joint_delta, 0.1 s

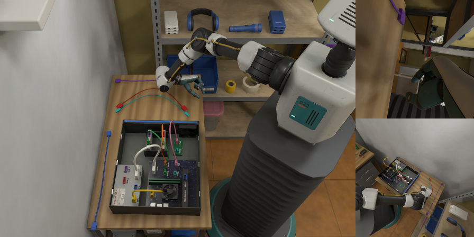R joints -51 64 65 105 -100 121, -116 -507 55, 1 81 -58, -100 6 7, 12, tips 15 28 125, 15 65 126, 7 43 74, -10 40 66, -22 39 60. Torso joints 445. Base. Camera 746 38 1215, -46 -37 -81, -63 78 0

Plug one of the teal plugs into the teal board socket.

R507496493493494496501t500501500i500500500m500500500r500500500l500500500 B481486541
